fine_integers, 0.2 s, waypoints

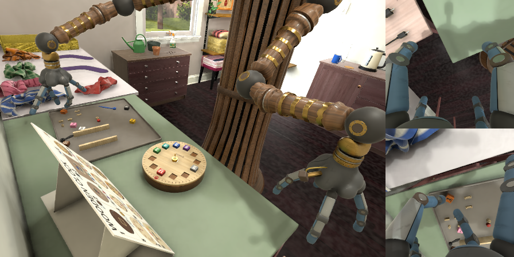R 645 -707 62, 0 0 -100, -15 99 0, 35, tips 0 -27 179, 146 0 157, 0 27 179, -146 0 157. L 629 438 107, 0 0 -100, 0 -100 0, 195, tips 0 110 179, 110 0 179, 0 -110 179, -110 0 179. Base. Camera 1187 284 603, -76 -37 -54, -50 86 10
64504,-70724,6219,2303,-31325,3,3465,0,-2713,17936,14610,5,15729,-45,2712,17906,-14606,2,15737,62924,43794,10660,-31397,0,32,19540,0,10971,17885,10983,0,17879,0,-10982,17880,-10984,1,17879,0,0,0

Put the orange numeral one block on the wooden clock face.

64500,-70726,6217,2466,-31308,-8,3549,0,-2796,17945,14643,5,15728,-45,2725,17903,-14621,2,15716,62913,43842,10647,-31407,0,16,19540,0,10971,17885,10983,0,17879,0,-10982,17879,-10984,1,17879,6,31,0
